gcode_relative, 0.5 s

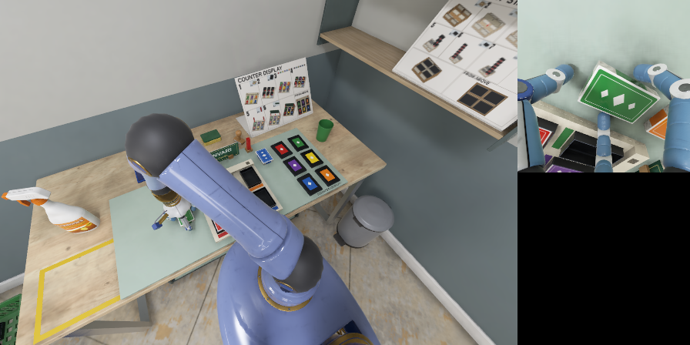R 432 213 30, 0 0 -100, 100 6 0, 77, tips 0 -47 147, 40 23 147, -40 23 147. Base. Camera 5 116 780, 52 -28 -81, -47 -88 0

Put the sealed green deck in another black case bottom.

G91 G1 X0.3 Y0.0 Z0.1 A0.0 B0.0 C0.0 S48.9
M100 (thumb) 0.0 14.5 0.0
M100 (index) -13.7 -7.1 0.2
M100 (middle) 13.1 -7.6 0.0
